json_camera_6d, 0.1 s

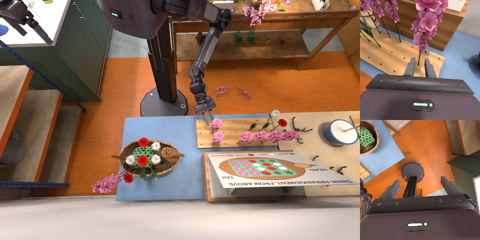R -522 -302 592, 1 38 93, -92 -36 16, 110. L 171 11 922, 38 89 25, -90 42 -10, 24. Base. Camera 960, -2 -38 -92
{"right": {"position": [-0.522, -0.302, 0.592], "rotation": [-0.390, 0.854, -0.344, -0.921, -0.357, 0.158], "gripper": 0.110}, "left": {"position": [0.171, 0.011, 0.922], "rotation": [0.199, 0.190, -0.961, -0.902, 0.420, -0.104], "gripper": 0.024}, "base": [0.000, 0.000, 0.000]}

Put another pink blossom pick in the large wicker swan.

{"right": {"position": [-0.522, -0.302, 0.592], "rotation": [-0.390, 0.854, -0.345, -0.921, -0.357, 0.158], "gripper": 0.110}, "left": {"position": [0.177, 0.023, 0.926], "rotation": [0.199, 0.189, -0.962, -0.902, 0.418, -0.104], "gripper": 0.024}, "base": [0.000, 0.000, 0.000]}
